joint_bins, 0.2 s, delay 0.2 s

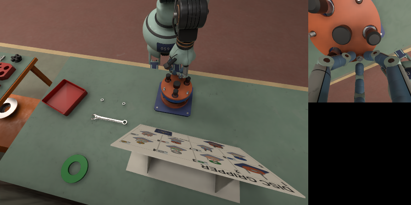R joints -2 11 113 0 47 166, 409 19 125, 0 0 -100, -96 -29 0, 19, tips 0 -17 147, 15 9 147, -15 9 147. Torso joints 224. Base. Camera 817 -82 614, -48 -1 -88, 1 100 -2

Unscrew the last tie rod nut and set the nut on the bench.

128 128 128 128 128 128 0 128 126 127 129 129 128 130 127 128 128 128 128 128
